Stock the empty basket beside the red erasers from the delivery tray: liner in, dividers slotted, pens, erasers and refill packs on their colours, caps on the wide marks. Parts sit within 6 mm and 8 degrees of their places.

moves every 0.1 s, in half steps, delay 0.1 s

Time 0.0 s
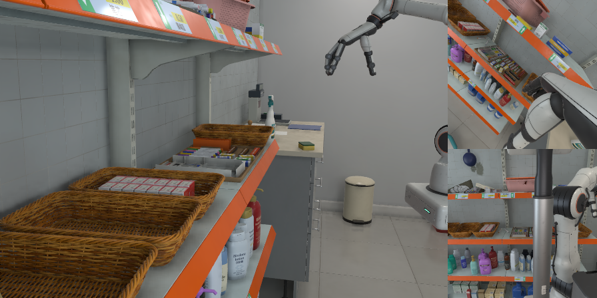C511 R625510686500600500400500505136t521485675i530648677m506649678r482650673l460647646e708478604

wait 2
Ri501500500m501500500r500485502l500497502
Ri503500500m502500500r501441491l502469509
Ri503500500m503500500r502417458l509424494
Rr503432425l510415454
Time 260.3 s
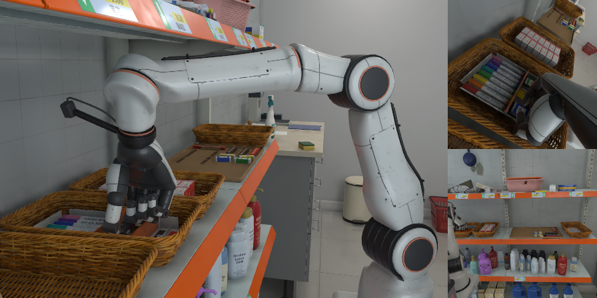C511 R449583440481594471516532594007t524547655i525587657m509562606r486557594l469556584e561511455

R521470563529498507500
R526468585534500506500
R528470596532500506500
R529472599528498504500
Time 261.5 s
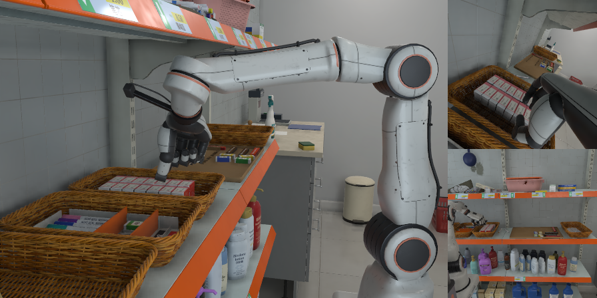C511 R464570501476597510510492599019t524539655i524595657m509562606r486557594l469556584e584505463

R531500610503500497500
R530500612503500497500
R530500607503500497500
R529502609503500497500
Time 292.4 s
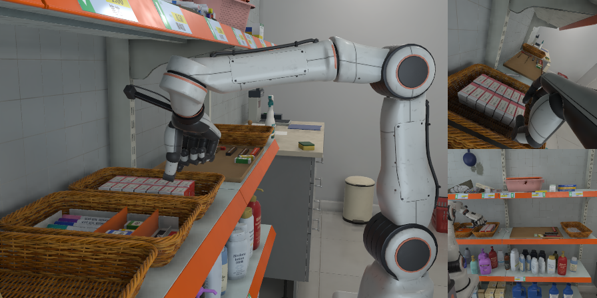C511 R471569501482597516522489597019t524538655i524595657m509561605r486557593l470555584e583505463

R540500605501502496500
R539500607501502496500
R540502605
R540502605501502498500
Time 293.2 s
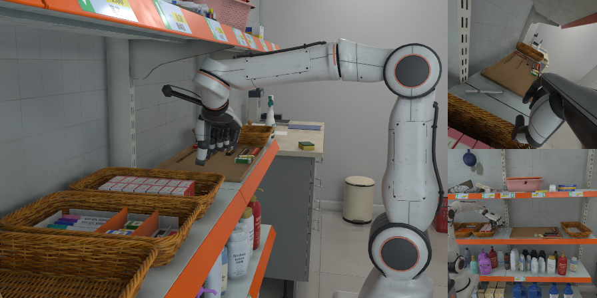C511 R487571546487598514523490597019t524538655i524595657m509561605r486557594l470555584e589505464

R538510604503502499500
R538512604503502499500
R538512602
R539512600503500499500
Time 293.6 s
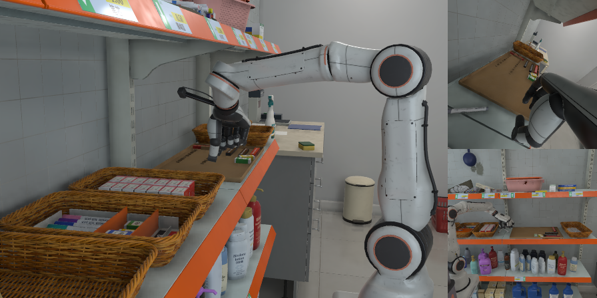C511 R495574569488598513523490597019t524538655i524595657m509561605r486557594l470555584e585505467

R540512603
R540514605
R538514602505502498500
R540514603
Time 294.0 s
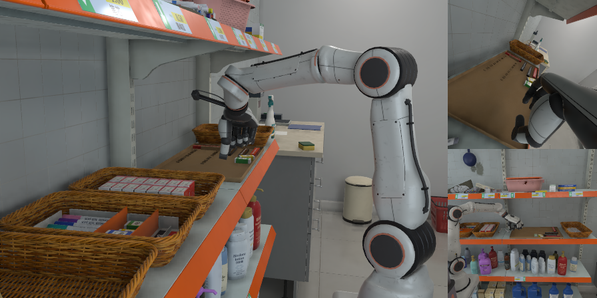C511 R503577591488599512523491597019t524538655i524595657m509561605r486557594l470555584e580506474

R540514603504500500500
R539514600
R538516602506500500500
R537518595
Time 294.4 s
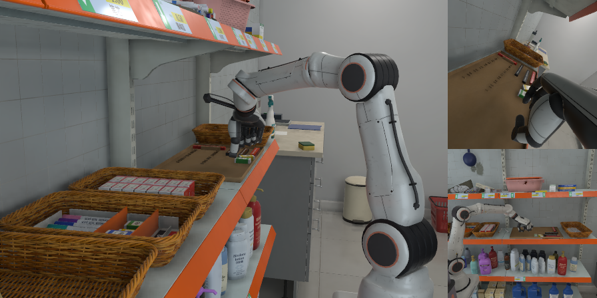C511 R511581613489599513523490597019t524538655i524595657m509561605r486557594l470555584e575509485

R533518587
R528514568506500500500
R520510548
R514504531
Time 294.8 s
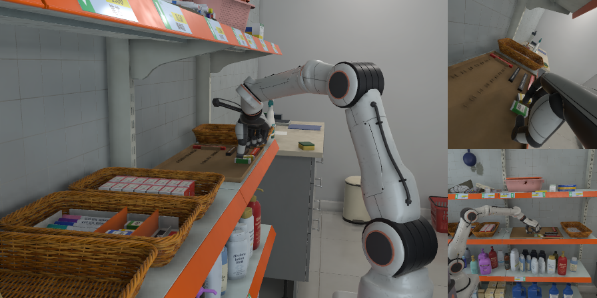C511 R517585630489598515522488597019t524538655i524595657m509561605r486557594l470555584e572514497

R506500517
R504500506
hold
hold
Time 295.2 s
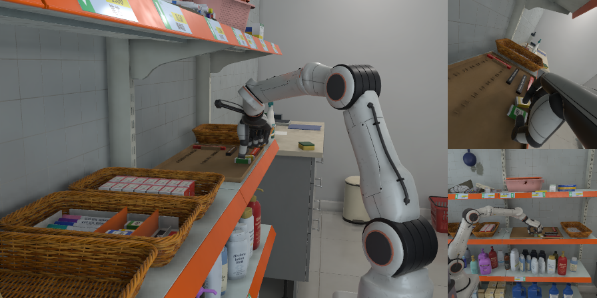C511 R518586634489598516522487597019t524538655i524595657m509561605r486557594l470555584e571515500

hold
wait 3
R500496496
hold
R500498496
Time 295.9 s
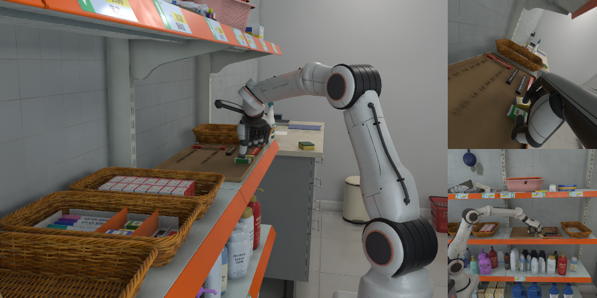C511 R518585634489598516522486596019t524538655i524595657m509561605r486557594l470555584e571515499

hold
hold
hold
R501502496
R502506494
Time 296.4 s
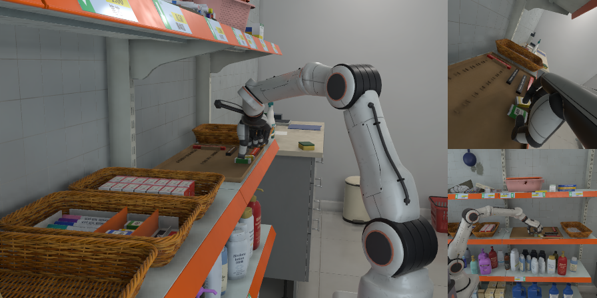C511 R518585634489598516522486596019t524538655i524595657m509561605r486557594l470555584e571515499

R503508493
R502508494
R502508494
R502510494
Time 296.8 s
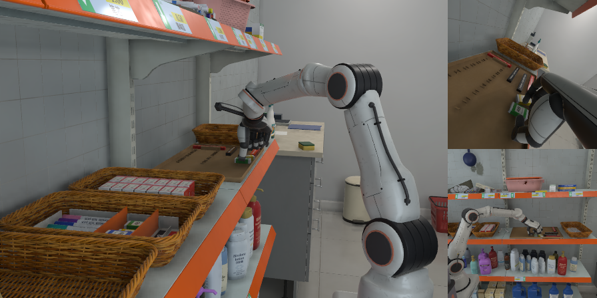C511 R518588633489598516522486596019t524538655i524595657m509561605r486557594l470555584e572515499

R502508494
R501508496
R501508498
R501508498
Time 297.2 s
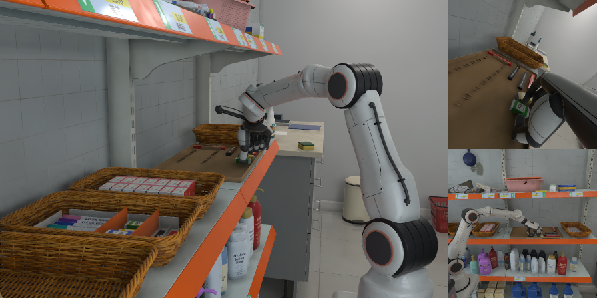C511 R518590632489598516522486596019t524538655i524595657m509561605r486557594l470555584e572514498

R501498498
hold
hold
Ri500499500
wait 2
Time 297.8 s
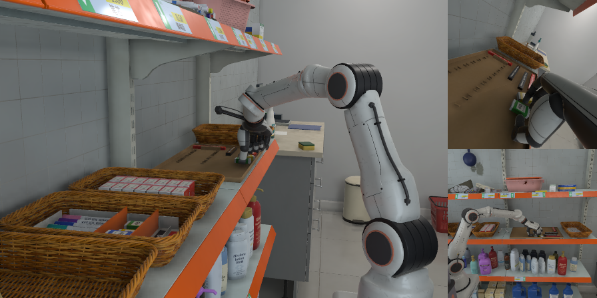C511 R518590632489598516522486596019t524538655i524595657m509561605r486557594l470555584e572515499

R501498496
hold
R501498496
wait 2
R500496494
R498496489
R499498487
R498498489
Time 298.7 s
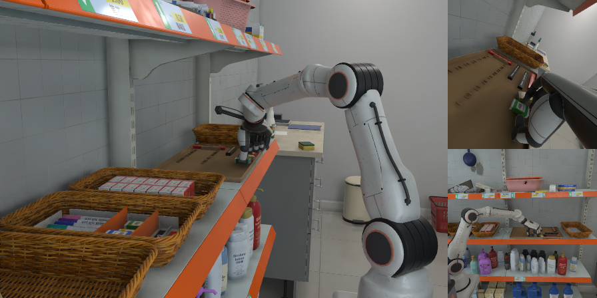C511 R518590631489598516522486596019t524538655i524595657m509561605r486557594l470555584e572514498

R498494493
R500492496
R501492496
hold
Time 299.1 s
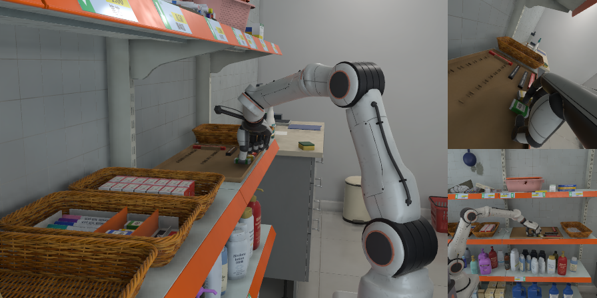C511 R518589630489598516522486596019t524538655i524595657m509561605r486557594l470555584e572514497

hold
hold
R500484500
R499470502
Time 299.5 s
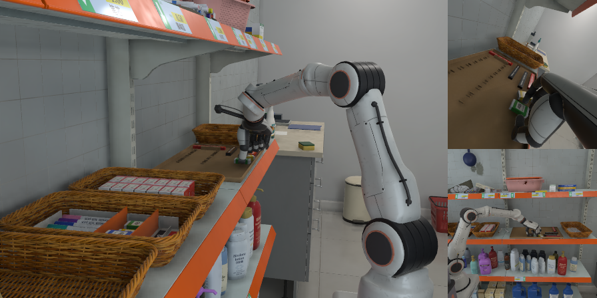C511 R518589630489598516522486597019t524538655i524595657m509561605r486557594l470555584e572513497

R499476502
R499492504
R499502504
R499504502
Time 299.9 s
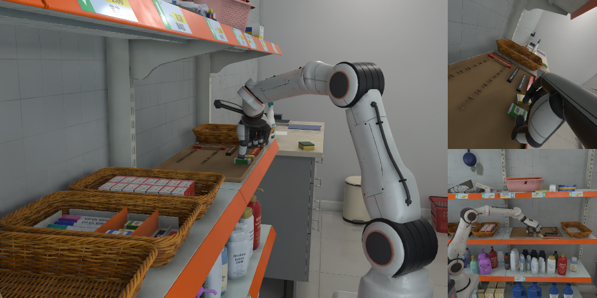C511 R517585631489598516522486596019t524538655i524595657m509561605r486557594l470555584e572514497

R501504498
hold
hold
hold
R501498498501500498500
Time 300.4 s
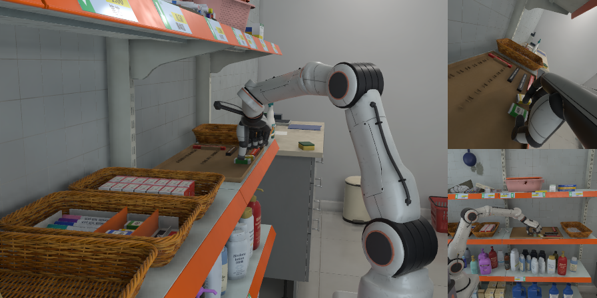C511 R517586631489598516522486596019t524538655i524595657m509561605r486557594l470555584e572514497

hold
hold
hold
R501500498
R502504501500502500500
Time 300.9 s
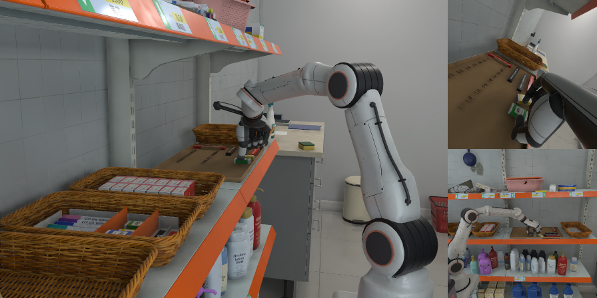C511 R517586631490598517522486596019t524538655i524595657m509561605r486557594l470555584e572514498

R501508503500504500500
R502508501500504500500
R503508499
R503510499
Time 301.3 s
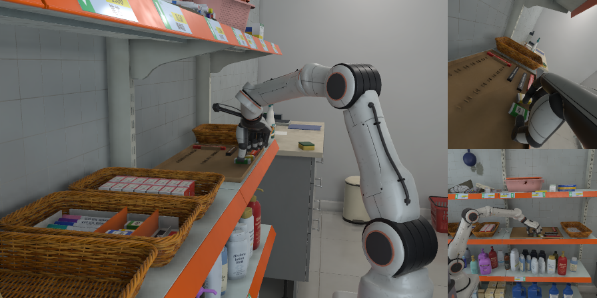C511 R518588632491598517524486596019t524538655i524595657m509561605r486557594l470555584e571515498

R501512498502502501500
R501510498
R501506498500500500500
hold
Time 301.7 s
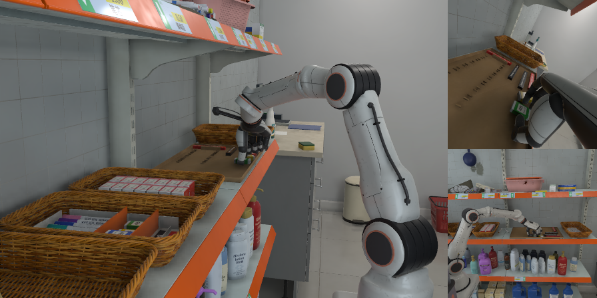C511 R518591632490598517525486596019t524538655i524595657m509561605r486557594l470555584e571515499

hold
Rt500502500i500498500
Rt500508500i501492500
Rt500512500i501488500
Rt500510500i501493500
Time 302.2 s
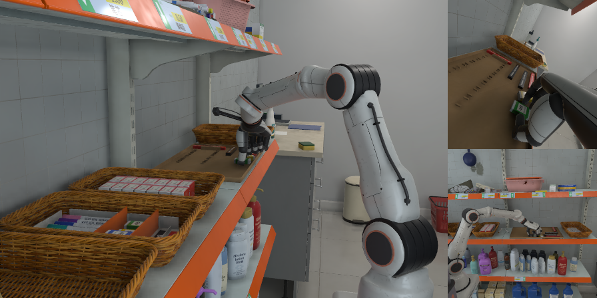C511 R518591632491598517525486596012t524542655i525590657m509561605r486557594l470555584e571515499

Rt500498499i500499499
Rt501501497i501496496m500500497r499501497l501500498
Rt501504496i502493495m500499495r500500496l501501496
Ri501494497r500500496
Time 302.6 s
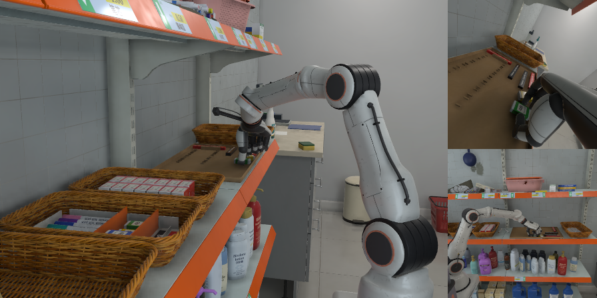C511 R518591632491598517525486596012t524542655i525588656m509561603r486557592l470556583e571515499

Rt501508497i501493498m500500495r500500496l501501496
Rm500500495r500500496l501501497
Rm500500496r500501496l501501497
Rm500500496r500501496l500501497
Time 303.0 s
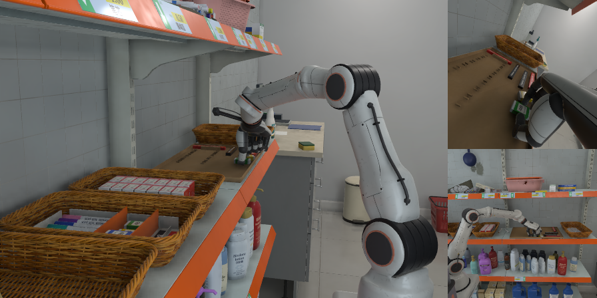C511 R518591632491598517525486596011t524542654i525588656m509561597r486557587l470557578e571515499

Rm500500496r500501496l500500497
R501496498m500500496r499501496l500501497
R500480496m500501497r499501497l500501497
R498464489
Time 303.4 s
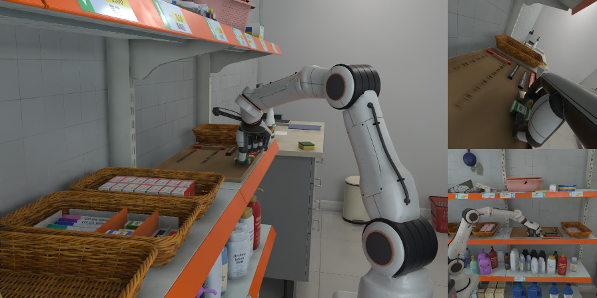C511 R518591632491598517525486596011t524542654i525588656m509561592r486558582l470558574e571515499

R487458461498500499500m500502498r500502498l500501498
R477464431494500498500
R467468411494500498500
R465470401494500498500
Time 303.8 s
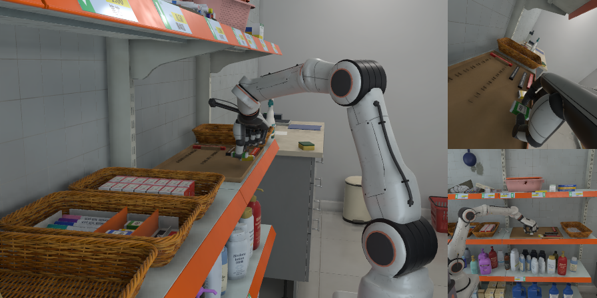C511 R514583622491598515525488596012t524542654i525588656m509563590r486560580l469560572e572512494

R462472396492498499500
R462474396492498499500
R462476398493500497500
R462476398
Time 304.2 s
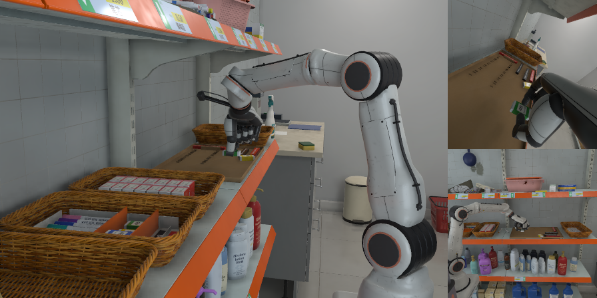C511 R506577600492599512524490596012t524542654i525588656m509563589r486560580l469560572e575508482

R460478395497498497500
R462480396499498497500
R463484394501498498500
R463486394503498499500
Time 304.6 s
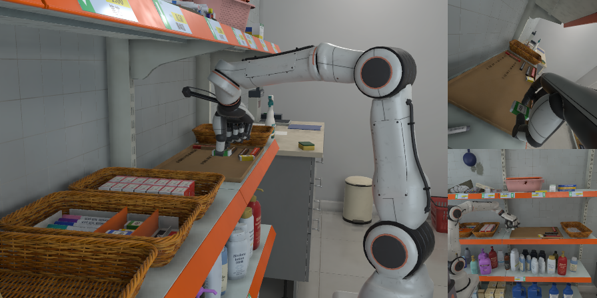C511 R498573578494599513524489596012t524542654i525587656m509563589r486560580l469560572e579506473

R461486393504498500500
R461488393504498500500
R463490394505498498500
R462490396505498498500
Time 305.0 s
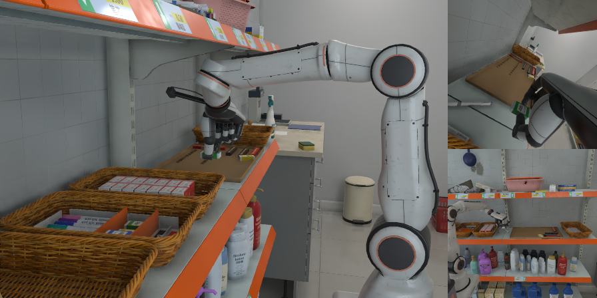C511 R490570556494598518523483596012t524542654i525587656m509563589r486560580l469560572e584505467

R462490396503498499500
R460490395503498499500
R462492396503498499500
R461492393502498501500
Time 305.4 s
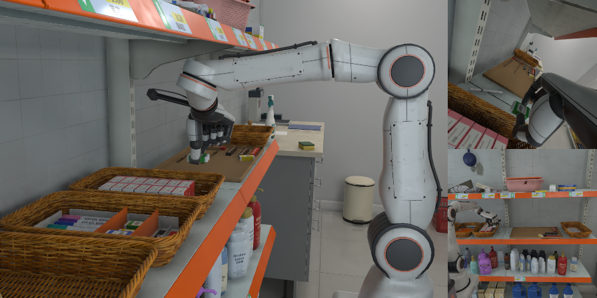C511 R482567534495597524522478595012t524542654i525587656m509563589r486560580l469560572e585505465

R461492393502498501500
R462492396503496499500
R462496398
R460498395502498501500
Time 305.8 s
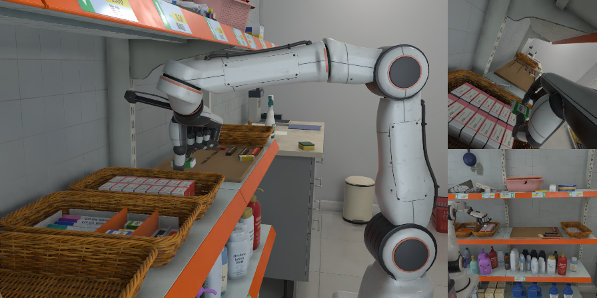C511 R473565511494596528520474595012t524542654i525587656m509563589r486560580l469560572e580506464

R462502396502498501500
R460506395502496501500
R460512397502496501500
R461520400502498501500
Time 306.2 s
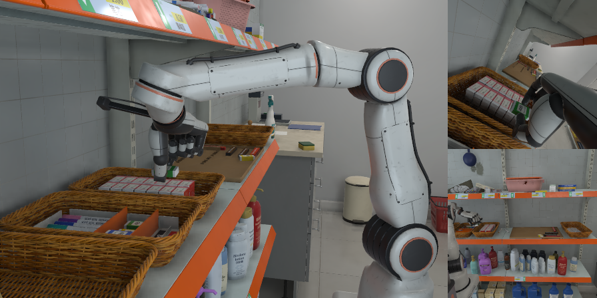C511 R465566489493595531518471594012t524542654i525587656m509563589r486560580l469560572e571507460

R462532407
R465540418500498500500
R472538438500498500500
R481532459
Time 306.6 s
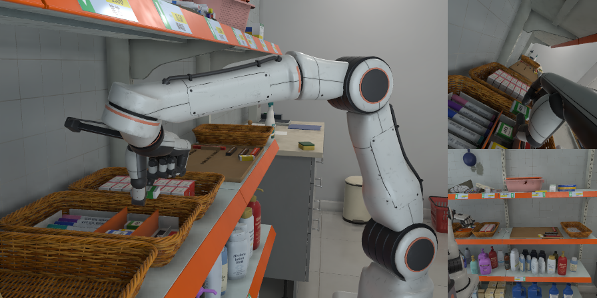C511 R457573470493594533518469593012t524542654i525587656m509563589r486560580l469560572e559511453

R490522477
R496512488
R500504496
hold
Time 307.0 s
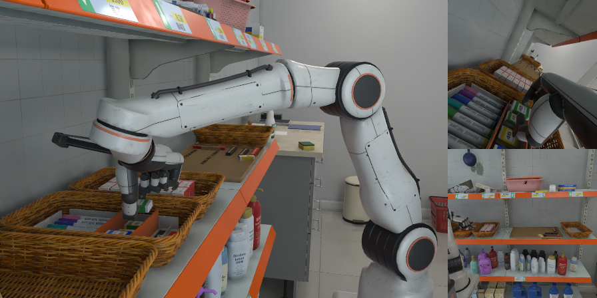C511 R455577465493594533518469593012t524542654i525587656m509563589r486560580l469560572e555514450

R502498501
hold
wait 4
R504498506
hold
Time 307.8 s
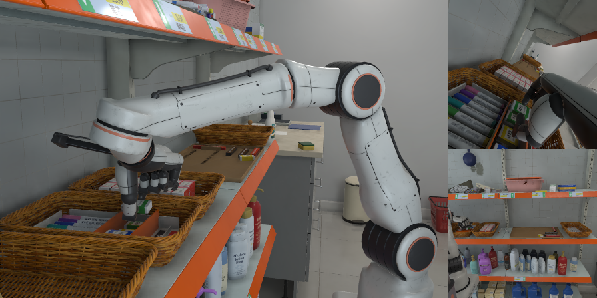C511 R455577464493594532517469594012t524542654i525587656m509563589r486560580l469560572e555514450

hold
hold
R505510504502500501500
R507520505501502503500
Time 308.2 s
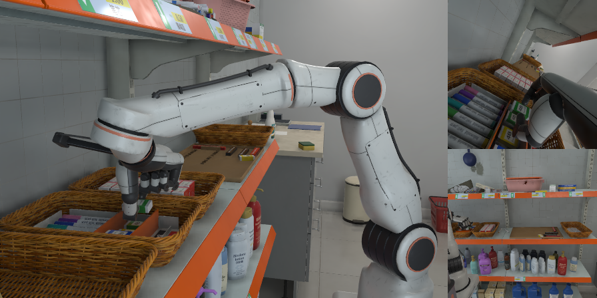C511 R455578465492594532517469594012t524542654i525587656m509563589r486560580l469560572e555514450

R506522502501502503500
R504518501501500503500
R504516501
R503512503
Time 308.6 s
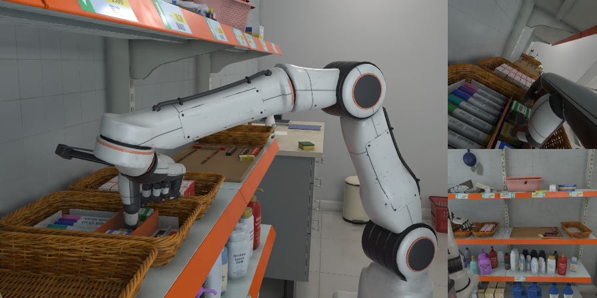C511 R455583465491594533519469593012t524542654i525587656m509563589r486560580l469560572e555514450

R501506503
Rt501506498i500495499m500501500
Rt500502499i500498499m500501500
R504498501t500499500i500501500m500499500
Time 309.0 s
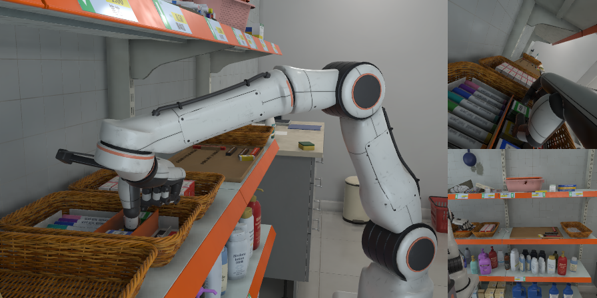C511 R455584465491594533519469593012t524542655i525588657m509564589r486560580l469560572e555514450

Rt500499500m500499500
Rt500498500i500502500
Rt500498500
Ri500503500m500500502r500499502l500499502
hold
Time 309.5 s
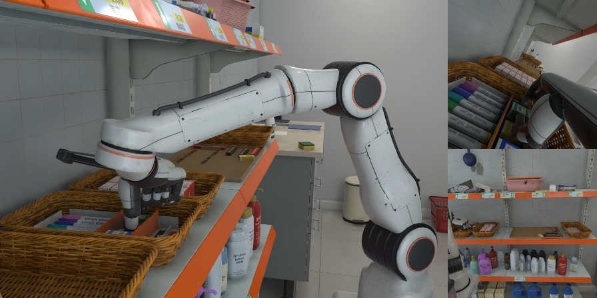C511 R455584465491594533519469593015t524540654i525590656m509563589r486560580l469559572e555514450

Rm500500502
hold
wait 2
R502478501
R504460506t499497500i499503500
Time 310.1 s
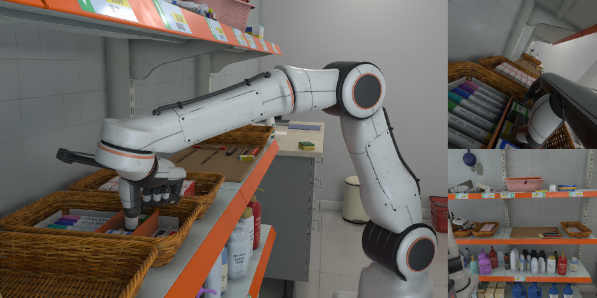C511 R455584465491594533519469593017t524539655i525592656m509563592r486559582l469559574e555514450

R515450529498498499500t500498500m500499505r500499503l501498503
R525452559496498499500t500499500m500499508r500499506l501498505
R535454584496496500500m500500509r500499505l500500505
R539462594496494500500t500501500m500500508l500500504
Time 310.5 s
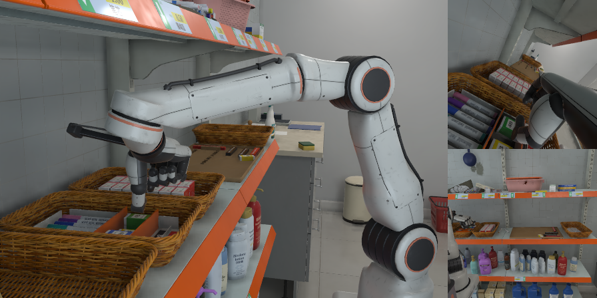C511 R458574473491595531517471594019t524537655i524595656m509562598r486558586l469557578e560511453

R544470600496494499500r500500503l500500504
R543478602496496499500
R543486606498496499500m500500501r500500503l501500502
R543492606500494500500r500500503l501499502
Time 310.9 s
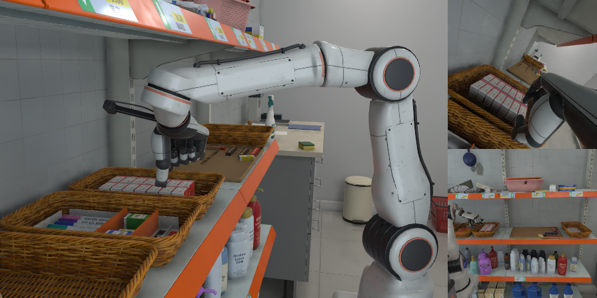C511 R467568495490596527513475596019t524538655i524595657m509562604r486558590l469557582e574507461

R543496606500494500500
R543498606497494501500r500500503
R542500604497494501500
R542502604498496499500
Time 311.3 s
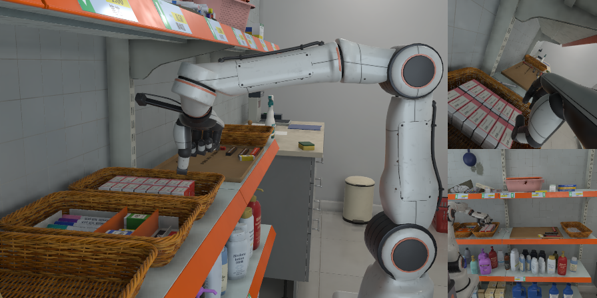C511 R475568518489597523508478597019t524538655i524595657m509562605r486558593l470556584e587505464

R542504604498496499500
R543506608498494499500m500500501
R543506608498494499500
R541508605498496499500
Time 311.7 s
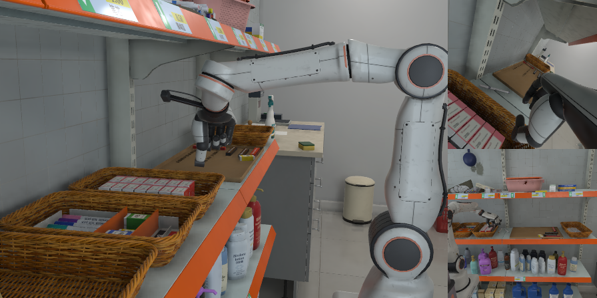C511 R484569540489598519503481598019t524538655i524595657m509562605r486558594l470556584e593505463

R541510605498496499500
R540510603498494499500
R541510605498494499500
R541510605498496499500
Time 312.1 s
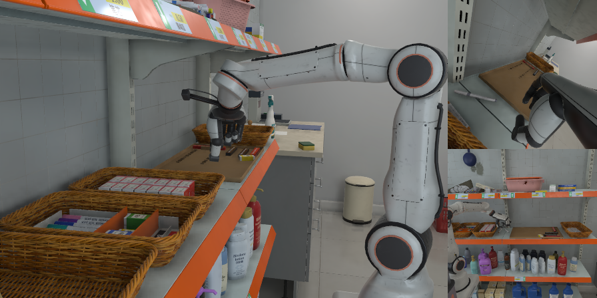C511 R492572562489598514498486599019t524538655i524595657m509562605r486558594l470556584e592505463

R541512605496496499500
R539512607496494499500
R539514607496494500500
R539514607496494500500
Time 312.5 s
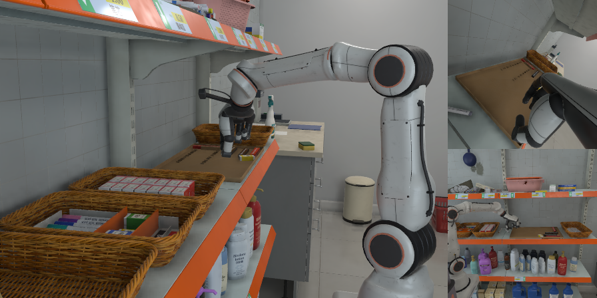C511 R501574585490599509494491599019t524538655i524595657m509562606r486558594l470556584e585505469

R539514607496494500500
R540516605497494501500
R540518605499494502500
R538518602501494503500
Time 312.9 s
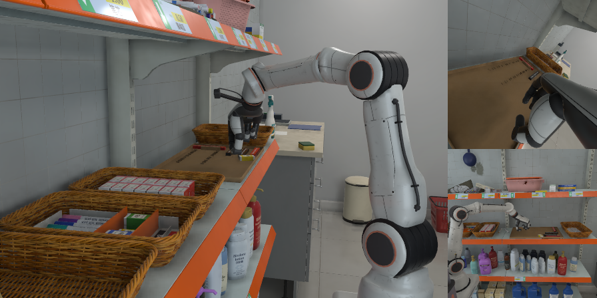C511 R509578608490599503488496599019t524538655i524595657m509562606r486558594l470556584e579508483

R540520605501494503500
R538522602503494503500
R538522598505496504500
R534520590505496504500
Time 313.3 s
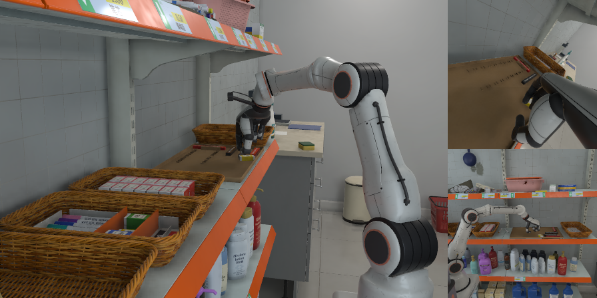C511 R517582630488599502483496599019t524538655i524595657m509562606r486558594l470556584e575514499

R528516573505496504500
R518512549505498504500
R512508530
R506504517504500501500
